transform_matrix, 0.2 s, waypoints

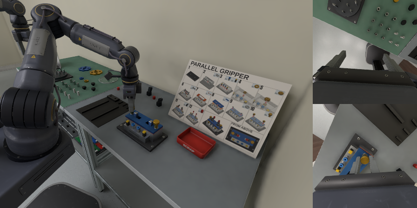R 351 -368 100, 0 0 -100, 93 38 0, 24. L 434 297 230, 0 0 -100, 0 -100 0, 110. Base. Camera -172 -666 494, 80 28 -53, 35 -94 4
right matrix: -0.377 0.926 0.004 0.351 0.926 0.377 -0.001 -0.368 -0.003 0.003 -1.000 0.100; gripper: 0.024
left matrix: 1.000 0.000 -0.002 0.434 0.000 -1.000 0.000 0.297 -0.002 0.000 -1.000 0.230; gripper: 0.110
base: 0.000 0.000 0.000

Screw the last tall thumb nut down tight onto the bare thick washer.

right matrix: -0.378 0.926 0.003 0.351 0.926 0.378 -0.002 -0.368 -0.003 0.002 -1.000 0.101; gripper: 0.039
left matrix: 1.000 0.000 -0.003 0.434 0.000 -1.000 0.000 0.297 -0.003 0.000 -1.000 0.230
